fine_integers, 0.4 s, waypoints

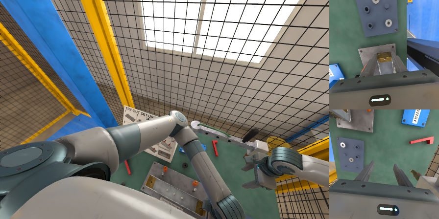R 407 -304 1012, 0 1 -100, 100 -1 0, 72. L 209 -153 941, 0 0 -100, -100 1 0, 53. Base. Camera 129 27 1668, 63 27 -73, 39 -92 0
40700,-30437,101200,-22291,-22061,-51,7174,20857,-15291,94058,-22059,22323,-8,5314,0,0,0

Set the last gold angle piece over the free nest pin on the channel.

40697,-30467,101193,-22290,-22059,-49,7174,20858,-15235,94158,-22060,22321,15,6413,5,4,-1
